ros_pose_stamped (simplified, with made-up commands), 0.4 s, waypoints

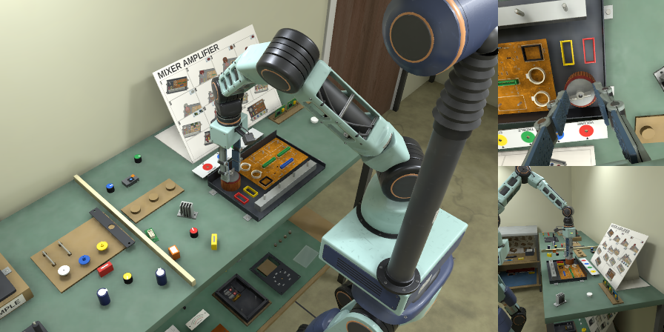R 484 77 920, 0 -1 -100, -17 98 -1, 42. Base. Camera -274 790 1904, 51 -53 -68, -72 -70 1
pose: {position: {x: 0.4845, y: 0.0765, z: 0.9204}, orientation: {x: 0.087, y: -0.996, z: 0.005, w: 0.002}}
gripper: {position: 0.0419}
base: {forward: 0.0000, left: 0.0000, turn_left: 0.000}

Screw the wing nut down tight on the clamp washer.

pose: {position: {x: 0.4852, y: 0.0774, z: 0.9179}, orientation: {x: 0.384, y: -0.923, z: 0.002, w: 0.004}}
base: {forward: -0.0001, left: -0.0001, turn_left: 0.000}
